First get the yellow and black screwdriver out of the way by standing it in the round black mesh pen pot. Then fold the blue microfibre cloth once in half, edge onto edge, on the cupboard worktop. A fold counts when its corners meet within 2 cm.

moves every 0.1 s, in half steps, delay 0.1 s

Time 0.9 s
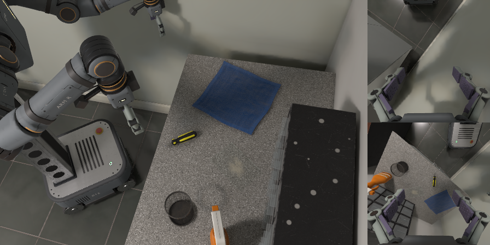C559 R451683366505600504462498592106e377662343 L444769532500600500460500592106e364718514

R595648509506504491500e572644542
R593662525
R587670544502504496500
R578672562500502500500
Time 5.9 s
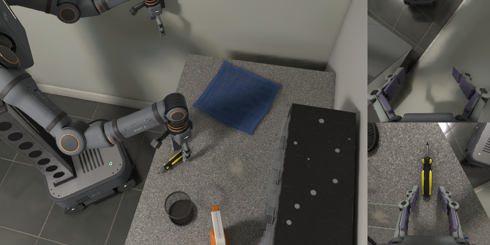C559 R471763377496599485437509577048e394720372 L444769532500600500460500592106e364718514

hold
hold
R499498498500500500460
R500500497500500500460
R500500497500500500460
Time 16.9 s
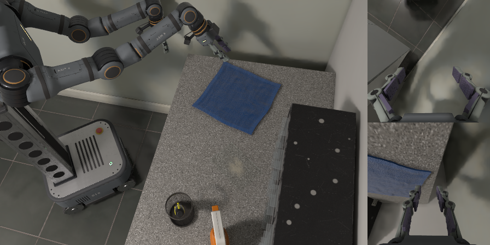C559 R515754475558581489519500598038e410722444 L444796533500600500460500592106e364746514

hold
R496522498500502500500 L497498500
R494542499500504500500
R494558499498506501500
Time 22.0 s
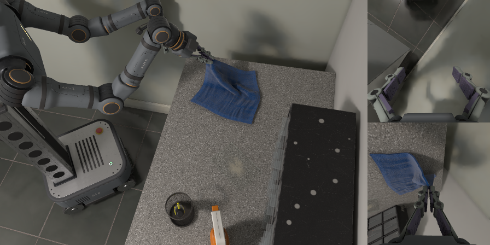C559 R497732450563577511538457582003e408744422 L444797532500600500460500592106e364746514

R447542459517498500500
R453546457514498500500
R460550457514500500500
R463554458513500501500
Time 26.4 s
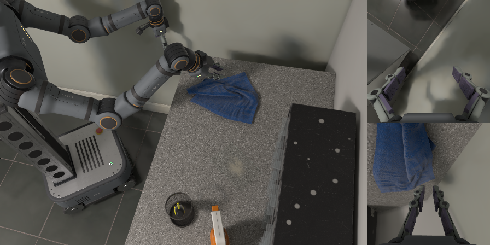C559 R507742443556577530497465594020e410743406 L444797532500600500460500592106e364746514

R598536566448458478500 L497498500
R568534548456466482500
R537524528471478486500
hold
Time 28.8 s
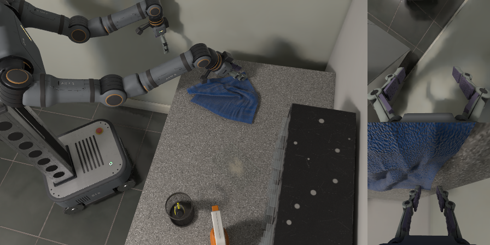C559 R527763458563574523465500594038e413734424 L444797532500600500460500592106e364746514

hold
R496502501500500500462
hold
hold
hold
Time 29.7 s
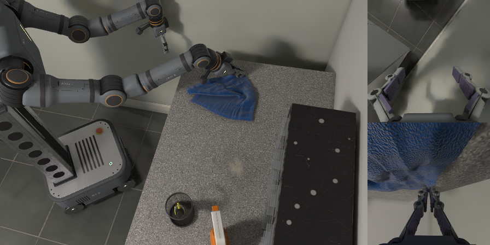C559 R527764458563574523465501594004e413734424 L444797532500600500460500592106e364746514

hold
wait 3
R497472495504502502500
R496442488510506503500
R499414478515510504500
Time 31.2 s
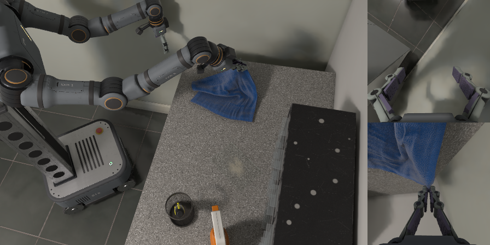C559 R527739446562573528485476596004e417727416 L444797532500600500460500592106e364746514

R504502416528532512500
R509522420524528510500
R513532425523526508500
R511538429523526508500
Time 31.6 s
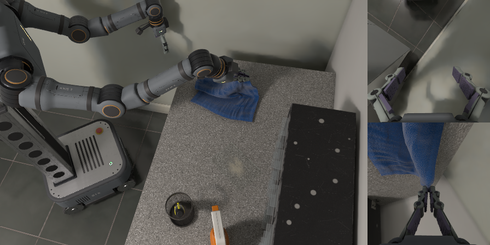C559 R528738431561573530505459591003e418726408 L444797532500600500460500592106e364746514

R508544431523526508500
R504548433522528507500
R502554437520526508500
R500558441520526508500
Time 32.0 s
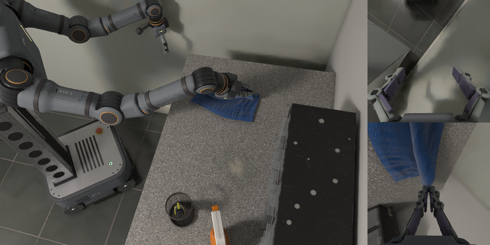C559 R530745421562572530519449584003e417728402 L444797532500600500460500592106e364746514

R496562446517522507500
R495566452515520507500
R493566459512516506500
R494548470
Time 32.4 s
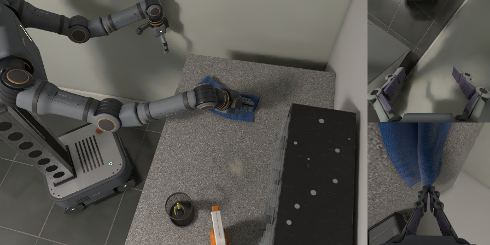C559 R531755413563572529530443577003e415731397 L444797532500600500460500592106e364746514

hold
hold
hold
hold
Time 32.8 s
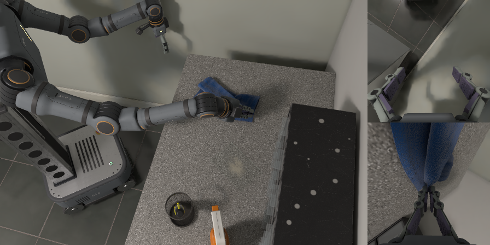C559 R530760410563572529533442574003e414732395 L444797532500600500460500592106e364746514

R495478503
R496458508
R496436512
R497426517
R497420524
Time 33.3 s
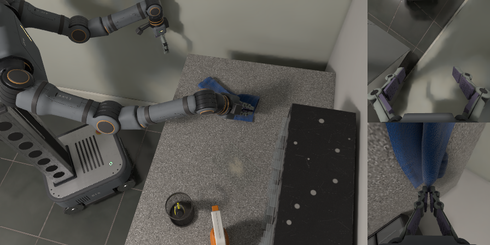C559 R530755411563572529533442574003e414731395 L444797532500600500460500592106e364746514

R498420528
R498424531
R496430530
R495448521
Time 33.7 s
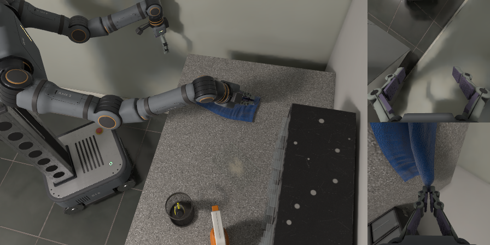C559 R531744415563572529533442574003e416727398 L444797532500600500460500592106e364746514

R496468512
hold
hold
hold
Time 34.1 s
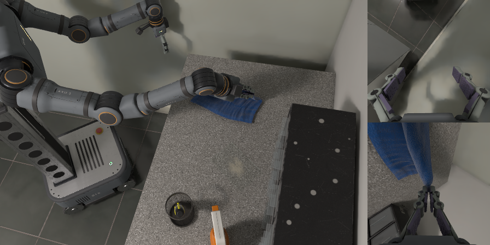C559 R531739417563572529533442574003e417724400 L444797532500600500460500592106e364746514

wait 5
R495496503
hold
hold
hold
hold
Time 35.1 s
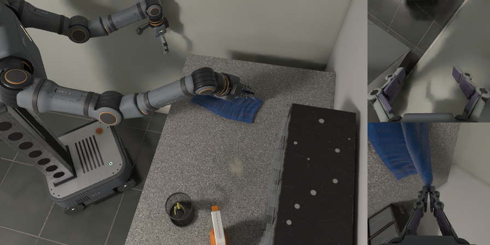C559 R531739417563572529533442574003e417724400 L444797532500600500460500592106e364746514

R496512491501500502500
R496528481502502503500
R497544468
R496554463503504505500
R496560463
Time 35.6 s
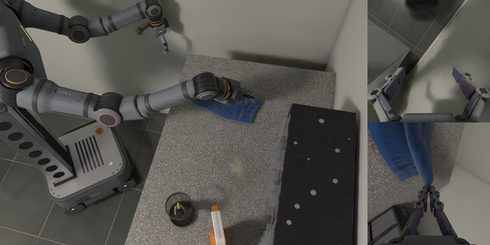C559 R531743414562573529534441573003e417725399 L444797532500600500460500592106e364746514

R496562466
R495562472501502502500
R495560476
R495554479
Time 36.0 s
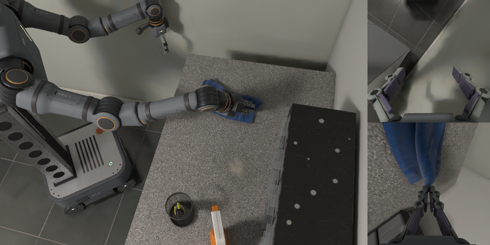C559 R531753409561574529536441572003e416727396 L444797532500600500460500592106e364746514

R496544483
R495530489
hold
hold
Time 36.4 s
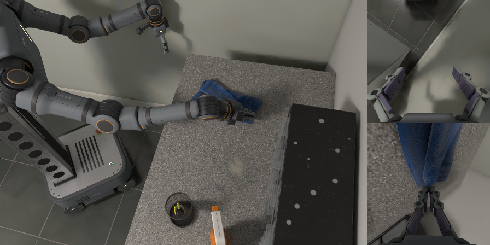C559 R531760407561574529537441572003e415729395 L444797532500600500460500592106e364746514

hold
hold
R496496501500500500517
hold
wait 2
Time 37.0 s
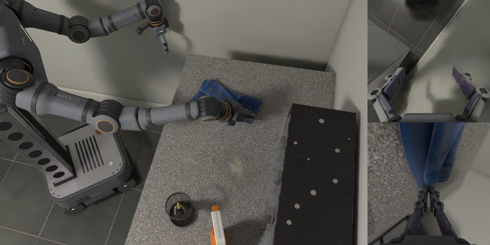C559 R531760407561574529537441572004e415729395 L444797532500600500460500592106e364746514

hold
hold
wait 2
R493494500
R485480496
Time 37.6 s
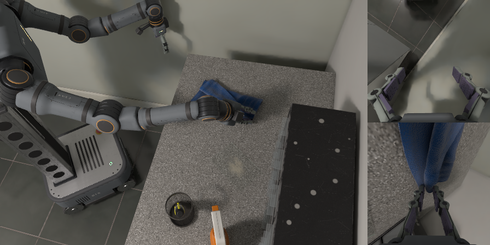C559 R531760407561574529537441572020e415729395 L444797532500600500460500592106e364746514

R474462491
R467430491498502504500
R462408505494502509500
R453404541486506522500
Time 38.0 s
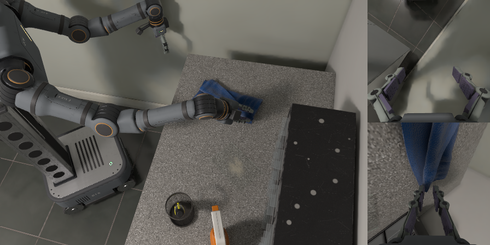C559 R528755405560574529537442572020e414731393 L444797532500600500460500592106e364746514

R442418580477510536500
R431442617471514545500
R423464637467514547500
R419482645467514547500
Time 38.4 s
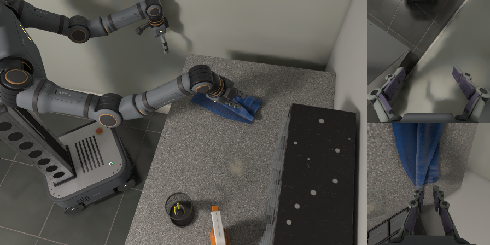C559 R522744414551584520547454575020e417727400 L444797532500600500460500592106e364746514

R416494645468514545500
R419504638467514540500
R422512626468514535500
R433520603470512531500
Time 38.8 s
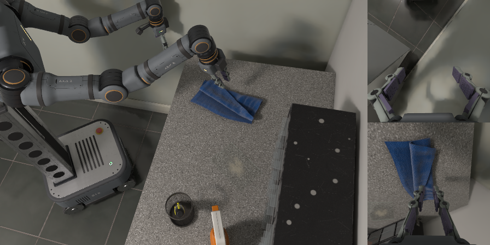C559 R509744437528596500562481577020e419720419 L444797532500600500460500592106e364746514

R445524578475510523500
R462520547482506515500
R476512525
hold
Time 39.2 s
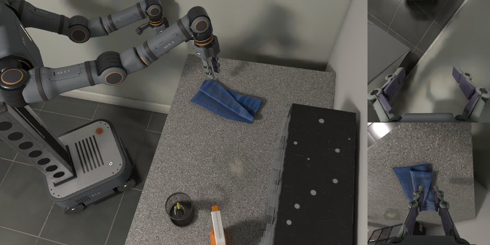C559 R502747449516598487567499575020e417713431 L444797532500600500460500592106e364746514

hold
hold
hold
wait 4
R494500499493490500540
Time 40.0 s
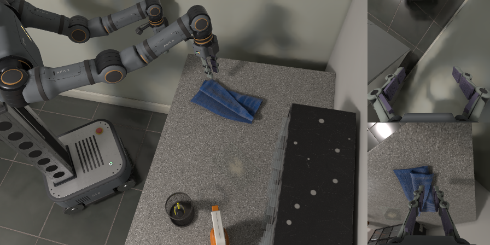C559 R501748449516598486567500575020e417713433 L444797532500600500460500592106e364746514

R494502502484476502500
R493504505472460502500
R493504507464450501500
R491504509460444502500
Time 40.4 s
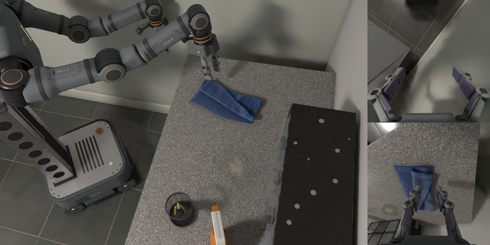C559 R501748450517596480557507582042e417712434 L444797532500600500460500592106e364746514

R491506509457440501500
R491504509457440501500
R491508509455438502500
R493508507457440501500
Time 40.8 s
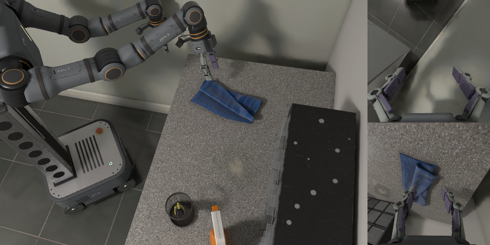C559 R501749451525591466531526591060e414717439 L444797532500600500460500592106e364746514

R493514507458442503500
R493532505468456500500
R494550502
R494556499
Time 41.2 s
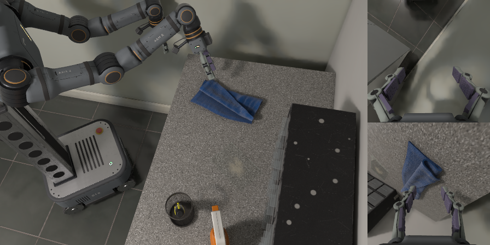C559 R500751452534584457507543590060e410726442 L444797532500600500460500592106e364746514

R498552497
R496536491
R496520483
R495508476500500500500
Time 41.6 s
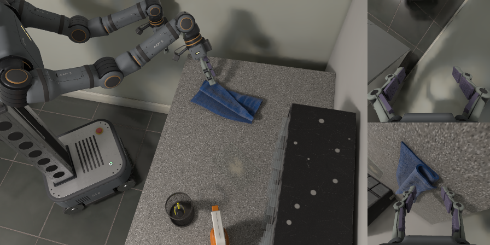C559 R500760452536582455502547588060e408731442 L444797532500600500460500592106e364746514

R495498476
R497488478
R496476483
R496466488
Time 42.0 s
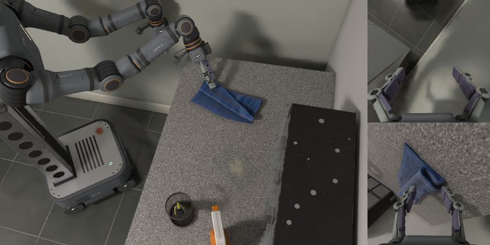C559 R500760448536582456502547588060e408734440 L444797532500600500460500592106e364746514

R497460492
R497468495
hold
hold
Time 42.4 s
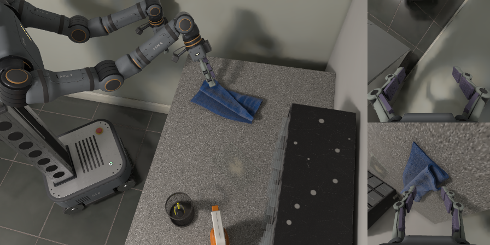C559 R500755447536582456502547588060e408733440 L444797532500600500460500592106e364746514

hold
R497496500
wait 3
R496506508
R493514517
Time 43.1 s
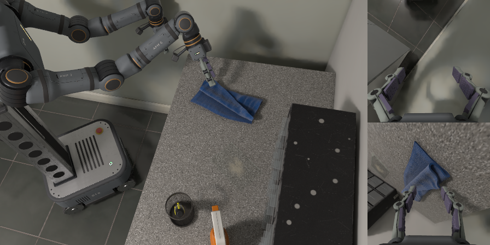C559 R500755447536582455502547588060e408733440 L444797532500600500460500592106e364746514

R493526522
R494532519
R495526511
hold
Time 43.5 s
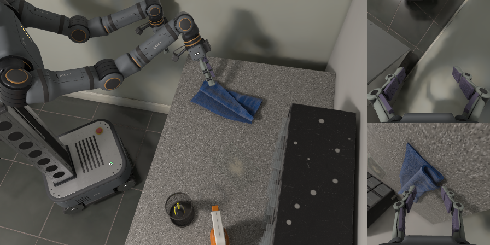C559 R500759450536582455502547588060e408733441 L444797532500600500460500592106e364746514

hold
hold
hold
R496500505500500500460
R495502511500500500460
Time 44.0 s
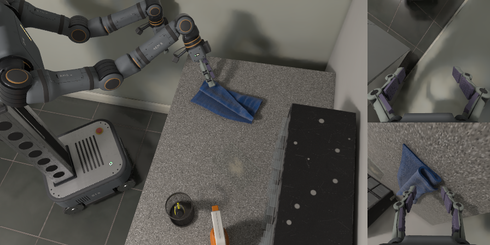C559 R500760450536582455502547588060e407733441 L444797532500600500460500592106e364746514

R497504517500500500460
R495502518500500500460
R495502513500500500460
R496500508500500500465
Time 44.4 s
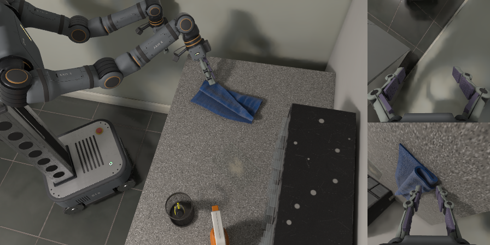C559 R500761452536582455502547588028e407732442 L444797532500600500460500592106e364746514

hold
hold
hold
hold
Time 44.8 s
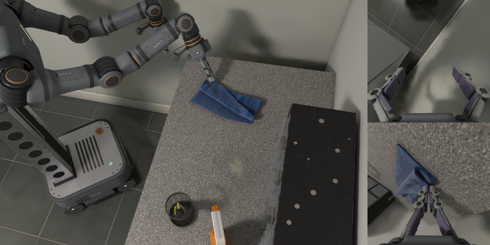C559 R500761453536582455502547588002e407732443 L444797532500600500460500592106e364746514

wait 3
R494476499510508493500
R493456497518516485500
R491434494528526478500
R490426493533534474500
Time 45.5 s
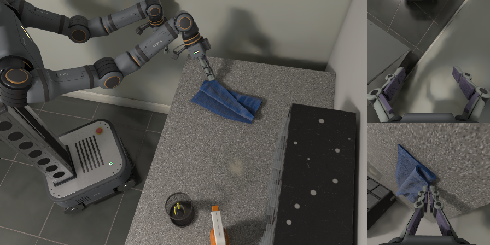C559 R499758453538583458507542590002e407732442 L444797532500600500460500592106e364746514

R489422491534542471500
R488426489534546471500
R484434484534550471500
R482442481534550471500
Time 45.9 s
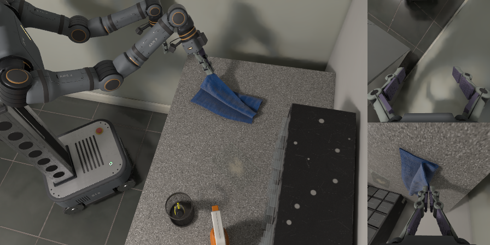C559 R498747452542584465531524592002e407734441 L444797532500600500460500592106e364746514

R479452478534550471500
R477460475534550471500
R472478471535550470500
R464496467538550471500
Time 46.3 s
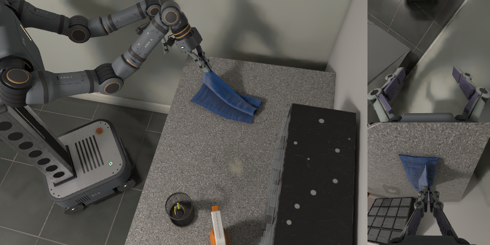C559 R496740449546583468555502583002e407736439 L444797532500600500460500592106e364746514

R456516462538548471500
R453528457538546471500
R450540457539542472500
R451550459538540473500
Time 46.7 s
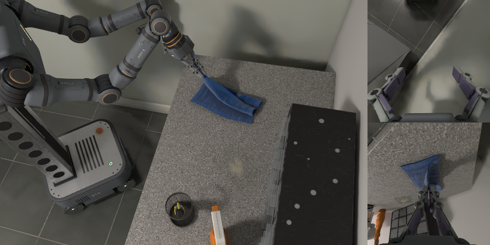C559 R490742443551582473572476566002e403745434 L444797532500600500460500592106e364746514

R453558462536538475500
R457560464534536476500
R463560468533532477500
R468558471531528478500
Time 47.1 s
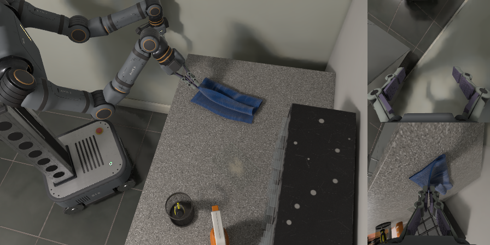C559 R483751437557579478578456545002e395758426 L444797532500600500460500592106e364746514

R473554475526524482500
R477546482520522483500
R484530487
hold
